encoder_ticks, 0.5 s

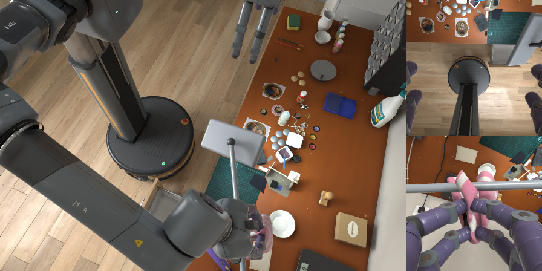R joints -32 128 2 75 -26 49 43, 734 -502 1263, 41 19 -89, -42 91 0, 0, tips 22 -15 175, 22 3 174, -22 8 175, -22 -10 175. L joints 124 17 -103 73 -58 97 -35, 573 -59 1426, 0 0 -100, 0 -100 0, 151, tips 22 88 176, 22 -88 176, -22 -88 176, -22 88 176. Torso joints 826. Camera 663 -606 1947, -17 39 -91, 92 39 -1
1688,3505,2069,2900,1749,2610,2536,0,22,-15,175,22,3,174,-22,8,175,-22,-10,175,3457,2237,873,2879,1385,3152,1645,151,22,88,176,22,-88,176,-22,-88,176,-22,88,176,826

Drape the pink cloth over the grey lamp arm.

1923,3378,1882,3034,1676,2542,2496,0,22,7,164,22,-28,154,-22,-26,155,-22,25,155,3457,2236,873,2876,1385,3153,1643,151,22,88,176,22,-88,176,-22,-88,176,-22,88,176,826
